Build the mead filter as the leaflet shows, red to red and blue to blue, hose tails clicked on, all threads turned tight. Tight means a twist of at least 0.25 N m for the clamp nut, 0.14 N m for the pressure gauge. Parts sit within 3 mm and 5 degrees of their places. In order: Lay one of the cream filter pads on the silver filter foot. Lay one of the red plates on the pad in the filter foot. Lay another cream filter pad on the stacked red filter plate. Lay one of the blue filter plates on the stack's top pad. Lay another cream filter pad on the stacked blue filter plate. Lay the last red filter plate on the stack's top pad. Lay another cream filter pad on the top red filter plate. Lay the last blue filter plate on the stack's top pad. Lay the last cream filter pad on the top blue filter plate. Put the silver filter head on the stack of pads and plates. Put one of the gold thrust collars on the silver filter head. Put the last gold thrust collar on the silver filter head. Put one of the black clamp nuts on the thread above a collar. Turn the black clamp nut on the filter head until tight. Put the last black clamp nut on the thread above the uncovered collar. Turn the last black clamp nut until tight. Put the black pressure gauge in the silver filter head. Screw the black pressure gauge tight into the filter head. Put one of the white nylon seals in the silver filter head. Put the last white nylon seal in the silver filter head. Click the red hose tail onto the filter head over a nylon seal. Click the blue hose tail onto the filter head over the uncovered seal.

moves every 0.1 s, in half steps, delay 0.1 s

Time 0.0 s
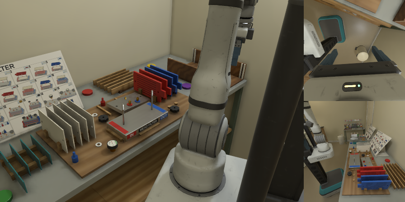C530 R582593495500600500538500593110e544506414

hold
R500494500
R500482500e500482500
R500466500e500464500
R500454500e500456500
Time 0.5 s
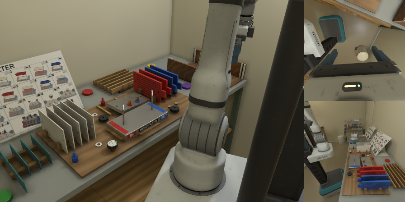C530 R583590495500600500538500593110e544505414

R500450500e499458497
R500452500e499458497
R500456500e500458500
R500460500e500458500
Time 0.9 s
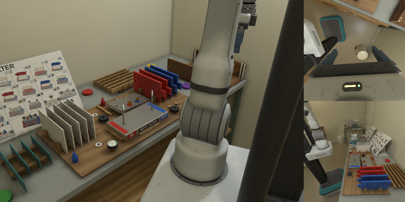C530 R583580495500600501538500593110e544496414

R500464500e501460503
R500476500e500464504
hold
hold
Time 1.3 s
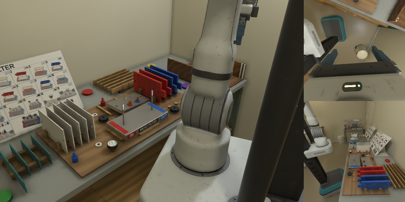C530 R583573495500600500538500593110e544487414

R498500499
hold
hold
B498500500
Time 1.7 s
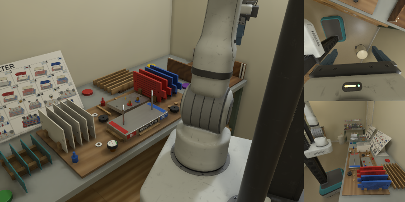C530 R582573495500600500538500593110e544487414

B490500500
B479500500
B471500500
B467500500
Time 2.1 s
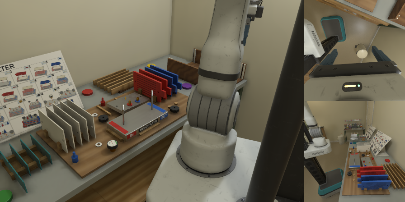C530 R588573493500600500538500593110e548487412

B470500500
B478500500
hold
hold
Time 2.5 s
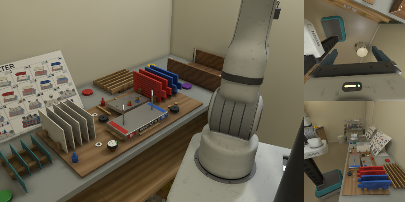C530 R599573489499600501538500593110e560487408

hold
hold
hold
hold
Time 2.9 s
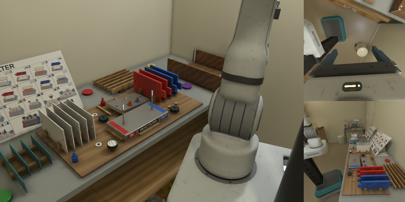C530 R599573489500600500538500593110e560487408

hold
R494502500500502500500
R483506500500504500488
R457516501500508500500
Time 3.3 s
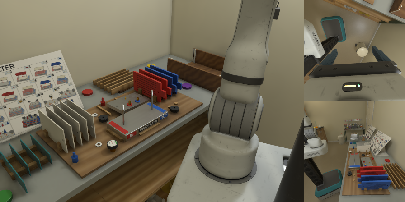C530 R598574489500600500539500592110e560487408

R432524500500514500479
R413530499500516500500
R404532500500516500485
R401534501500514500500
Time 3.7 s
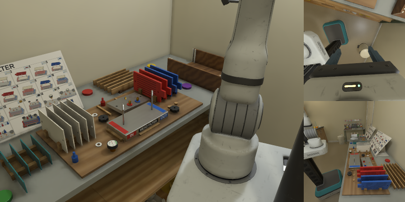C530 R582579489500600500548500588082e557486406

R399536500500512500485
R400536498499508502500
R402534499501508503485
R402534499
